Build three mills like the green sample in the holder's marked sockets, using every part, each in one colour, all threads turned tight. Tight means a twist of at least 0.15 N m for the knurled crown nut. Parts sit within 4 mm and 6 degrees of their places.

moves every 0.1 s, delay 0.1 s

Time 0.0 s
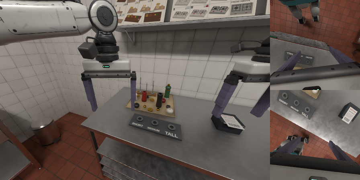C526 R585554309500600500600500501128e619500244 L479554318500600500400500499128e415498280 E499527

hold
R500497500 L500497500
R500492500e500492500 L500492500e500492500
R500487500e501486500 L500487500e500486500
R500488500e501486500 L500488500e500486500
R500494500 L500494500
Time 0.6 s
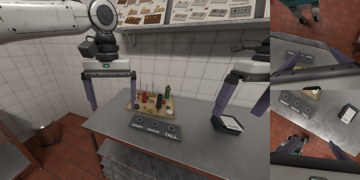C526 R585554309500600500600500501128e619501244 L479553318500600500400500499128e415499280 E499527

hold
hold
L500500500
hold
hold
B500500507
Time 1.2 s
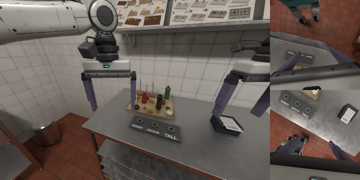C526 R585554309500600500600500501128e619500244 L479553318500600500400500499128e415498280 E499527

B500500521
L499500500 B500500537
L498500500 B500500550
R499500501 B500500560
R499500501 B500500567
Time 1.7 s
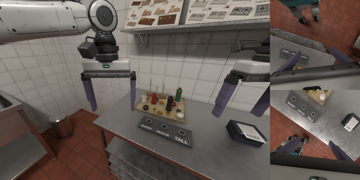C526 R585554309500600500600500501128e620500241 L479553318500600500400500499128e417498282 E499527

B500500569
R499500500 L499500500 B500500568
B500500563
B500500555
L501500500 B500500543
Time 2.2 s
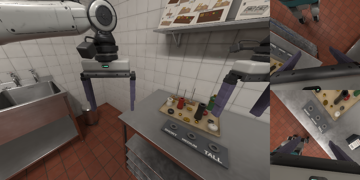C526 R585554309500600500600500501128e619500241 L479553318500600500400500499128e417498282 E499527

R501500499 B500500529
B500500513
R502500499 L502500500 B505500502
B516500499
B529500499
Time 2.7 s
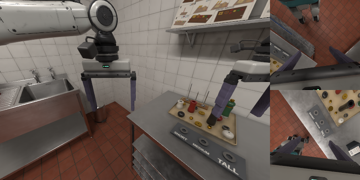C526 R585553309500600500600500501128e619500244 L479553318500600500400500499128e415498280 E499526

B540500500
B550500500
B557500500
B561500500
R500501501 L500500501 B562500501
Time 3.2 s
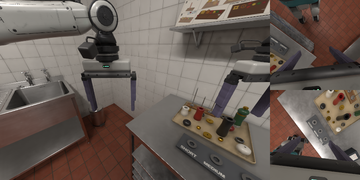C526 R585554309500600500600500501128e619500240 L479553318500600500400500499128e415498277 E499526

B561500501
B557500500
B550500500
B540500500
B528500500
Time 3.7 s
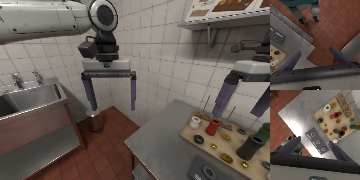C526 R585554309500600500600500501128e619500241 L479553318500600500400500499128e415498278 E499527

B516500500
B505500499
B500500495
B499500488
B500500481
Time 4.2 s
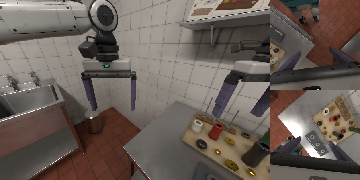C526 R585554309500600500600500501128e619500245 L479553318500600500400500499128e415498280 E499527

B500500474
R501500500 B500500467
B500500460
R501500499 L501500500 B501500454
B501500449
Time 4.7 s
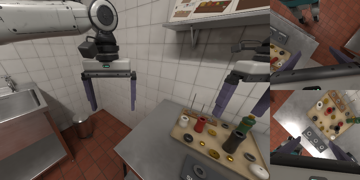C526 R585554309500600500600500501128e619500243 L480553318500600500400500499128e416498281 E499527

B500500444
B500500439
B500500434
L501500500 B500500430
R501500500 B500500426
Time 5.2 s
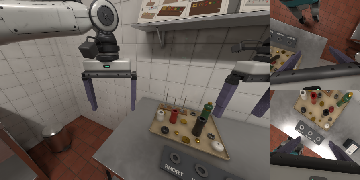C526 R585554309500600500600500501128e618500247 L480553318500600500400500499128e414498278 E499527

B500500423
B500500421
B500500419
B500500418
B500500417
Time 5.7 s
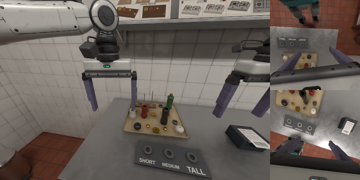C526 R585554309500600500600500501128e618500247 L480553318500600500400500499128e414498278 E499527

B500500417
B500500418
B500500420
B500500421
B500500423
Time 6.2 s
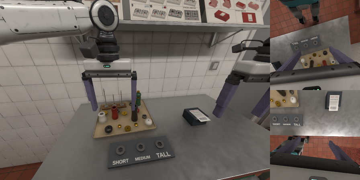C526 R585554309500600500600500501128e618500247 L480553318500600500400500499128e414498278 E499527

B500500426
B500500430
B500500434
B500500439
B500500444
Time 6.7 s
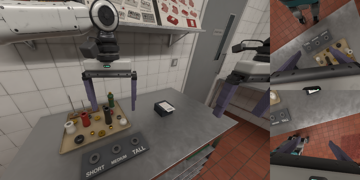C526 R585554309500600500600500501128e619500246 L480553318500600500400500499128e414498279 E499527

R499500500 B500500449
B500500455
L499500500 B500500461
B500500468
B500500474
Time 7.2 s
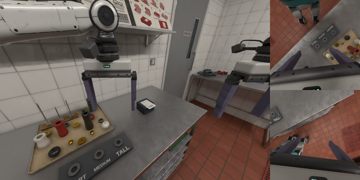C526 R585554309500600500600500501128e619500245 L480553318500600500400500499128e415498280 E499527

R499500501 B500500481
B500500488
L499500500
hold
hold
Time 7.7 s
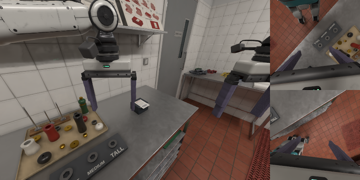C526 R585554309500600500600500501128e619500243 L479553318500600500400500499128e416498281 E499527

hold
R500500500
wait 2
E507503
E529513
E561527
E592541
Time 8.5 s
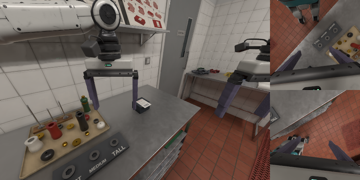C527 R588553306500600500600500497128e619500239 L483553319500600500400500503128e417497284 E501527

E609549
E608548
E586539
E553524
hold
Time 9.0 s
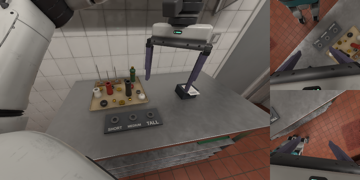C540 R615548253500600500585500448128e610494179 L530548316500600500415500552128e456492318 E531541

hold
hold
hold
hold
hold
L495502507499508501460
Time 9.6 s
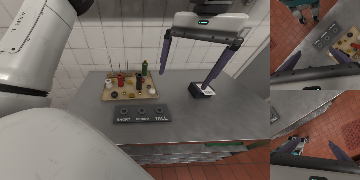C543 R617547243500600500580500441128e605494170 L538547313500600500419500559128e464491322 E536543

L488505516498517502460
L481507526497527503460
L475509534496535504500
L471511538497539506460e489516512
L470511540498541507460e490507506
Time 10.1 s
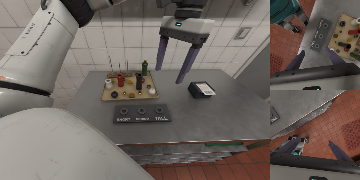C543 R617547243500600500580500441128e605494170 L529551326494600496454501589088e460498327 E536543

L470511541499542507460e490499501
L471510542500542507460e489497500
L471510543502542507461e487502502
L471511544503542507500e484507505
L472511544504542507500e479509506
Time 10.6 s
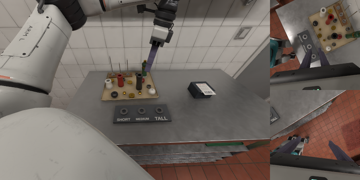C543 R617547243500600500580500441128e605493170 L512557349481598506532500595030e453500329 E536543

L473510543504542506500e475509505
L475510541505540505500e471510504
L478508538505536504500e470509502
L484506528504527503500
L490504517503518502500
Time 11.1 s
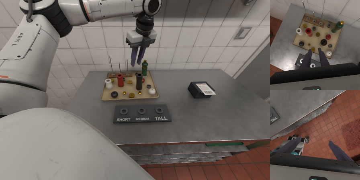C543 R617547243500600500580500441128e605494170 L499562372484595528587500550030e440506332 E536543

L496502508502509501500
L499500503
L500500500
hold
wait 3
L493505507500501500500
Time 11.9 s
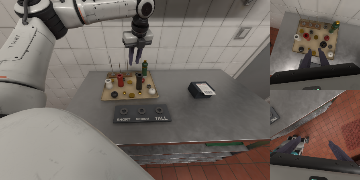C543 R617547243500600500580500441128e605494170 L497563375486594532592500540030e435507332 E536543

L485510515500503500500
L477517524500505500500
L470522530501506500500
L466525533501507500500e475515498
L466524535501507500500
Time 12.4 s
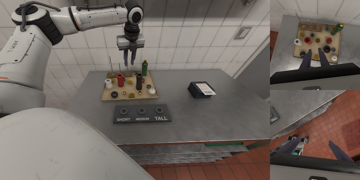C543 R617547243500600500580500441128e605494170 L488570385488594533594500533030e427513332 E536543

L466524535502507500500
L465525535502507501500
L465525535501507501500
L465525535501507500500e488511497
L465525535502507500500
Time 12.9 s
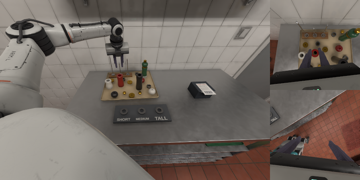C543 R617547243500600500580500441128e605494170 L469583404492593535598501520030e417522331 E536543

L466524534502507500500
L468524533502507500500
L472523530502506500500
L482520520501504500500
L491515510501503500500
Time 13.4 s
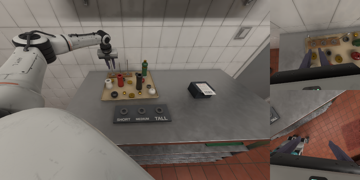C543 R617547243500600500580500441128e605494170 L451597422497592538600500508030e415528332 E536543

L497508504
hold
hold
hold
hold
L501503506
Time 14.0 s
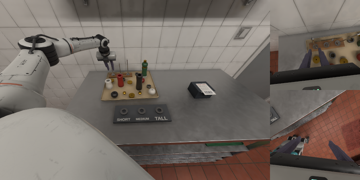C543 R617547243500600500580500441128e605494170 L448601425498592539600500505030e416530332 E536543

L502506512
L502509514
L500511514
L500511511
L500509508
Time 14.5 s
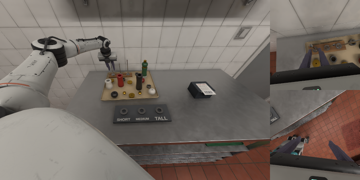C543 R617547243500600500580500441128e605494170 L448605431498592539600500505030e423533335 E536543

L500505505
hold
L500500500
hold
L500500500500499500470
hold
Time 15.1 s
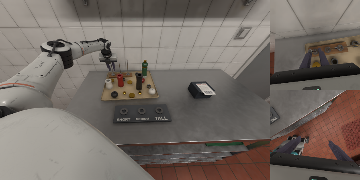C543 R617547243500600500580500441128e605494170 L449608433498592539600500505030e426535336 E536543

L500500500500500500500
hold
hold
hold
hold
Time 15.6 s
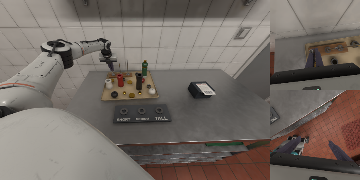C543 R617547243500600500580500441128e605494170 L448608433498592539600500505005e427535336 E536543

hold
L500498500
L500489500
L500477500
L500463500e499481498
L500452500
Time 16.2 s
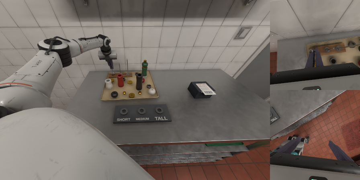C543 R617547243500600500580500441128e605494170 L448601433498592539600500505004e426533336 E536543

L502446498
L504447494
L513455484
L522466472
L528483463e478490490
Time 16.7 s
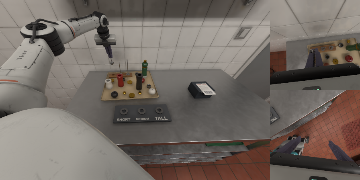C543 R617547243500600500580500441128e605494170 L453574428498592539600500505004e424521334 E536543

L532499458499501500500e481493491
L534508457
L535510456
L534510456
L534510456499501499500
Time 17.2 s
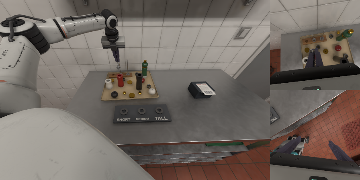C543 R617547243500600500580500441128e605494170 L470574405498592539600501505004e415519330 E536543

L535510456e503495500
L534510456
L535509456
L534510456
L534510457
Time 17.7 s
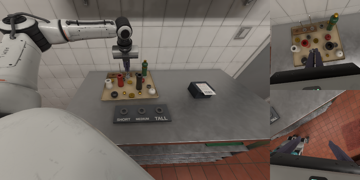C543 R617547243500600500580500441128e605494170 L489579381499592539600500504004e417517330 E536543

L534509457500501500500e524492506
L534509457e526489505
L533508457
L534509457
L534509457499501500500
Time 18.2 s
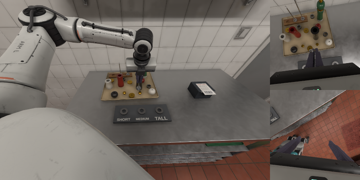C543 R617547243500600500580500441128e605494170 L507584357499592540600500503004e431513333 E536543

L533509457e541493501
L533508457e543494499
L532509459e543496497
L529509464e540498495
L520511475e528501496
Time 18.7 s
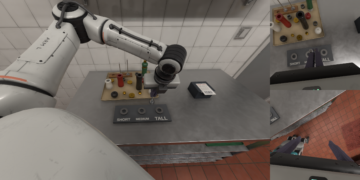C543 R617547243500600500580500441128e605493170 L525590334499592539600501502004e455510333 E536543

L510512486
L504508495
hold
hold
L499499500500501500500
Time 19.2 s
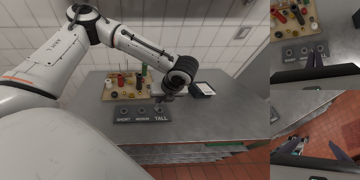C543 R617547243500600500580500441128e605494170 L529594328499592539600500502004e464511332 E536543

hold
hold
hold
L505500503
L509502506
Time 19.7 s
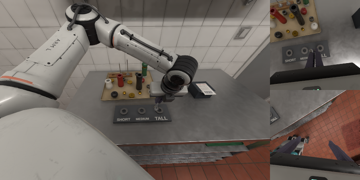C543 R617547243500600500580500441128e605494170 L529593328499592539600500501004e464511332 E536543

L511505507
L511507507
L510509506
L509512505
L507515504
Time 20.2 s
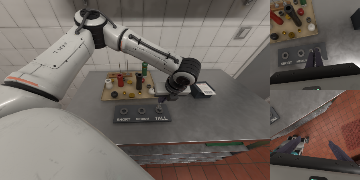C543 R617547243500600500580500441128e605494170 L535597332499592539600500501004e468513332 E536543

L505515503
L502511501
L500506500
L500505499
L500506499
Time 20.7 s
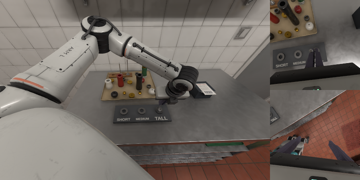C543 R617547243500600500580500441128e605494170 L537603333499592539600500501004e470517332 E536543

L500506500
L500506500500500500500
L499504499
hold
hold
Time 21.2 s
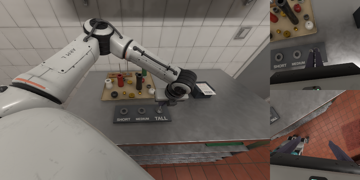C543 R617547243500600500580500441128e605494170 L537606333500592540600500501004e471519333 E536543

L500501500499500500540
L500501500499500500540
L500501500500500500540
L500501500500500500540
L500501500500500500535
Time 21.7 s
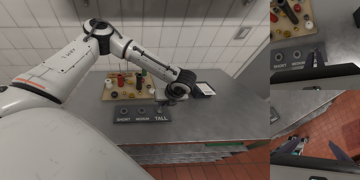C543 R617547243500600500580500441128e605494170 L537606333500592539600500501021e471519333 E536543

hold
L500498500
L500489500e499491498
L500478500
L500465500
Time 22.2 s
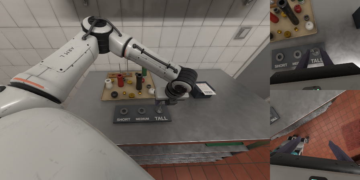C543 R617547243500600500580500441128e605494170 L537603333500592539600499501046e471518332 E536543

L499455501
L498450504
L497450510501501501500e487477494
L493458524502503501500e481482497
L489468537504505500500e475490501
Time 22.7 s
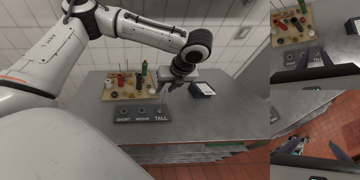C543 R617547243500600500580500441128e605494170 L536578336500591540600500500046e465507330 E536543

L485481546505506500500e472498504
L484491551505506500500
L484496552506506500500
L484498552506507499500
L484499552506507499500
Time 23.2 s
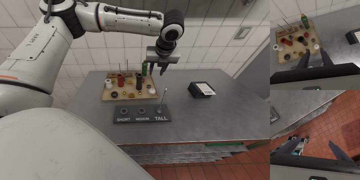C543 R617547243500600500580500441128e605494170 L528570362506588548599500488046e450506332 E536543

L484498552506506499500e477508502
L485498552506507499500e479507501
L484498552506507499500
L484498551506507499500
L484498551506507498500
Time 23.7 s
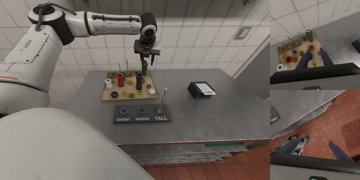C543 R617547243500600500580500441128e605494170 L519570392514582555597500475046e438512334 E536543

L485497551506507498500
L485498552506507498500
L485498552505507498500e498508502
L485500551505506498500
L486508548506506498500
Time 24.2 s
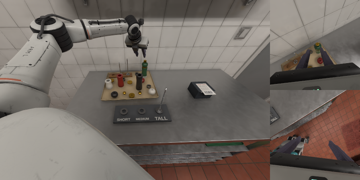C543 R617547243500600500580500441128e605494170 L510569420524576560593500463046e433518335 E536543

L487519544505506498500
L490533534504505498500
L495544523503503498500
L499550511
L501552503e505520501
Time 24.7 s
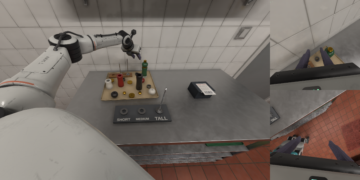C543 R617547243500600500580500441128e605494170 L505585439532571563589500455046e436529338 E536543

L501550500e506518501
L501546500e508518500
L500535500
L500522499
L500510499
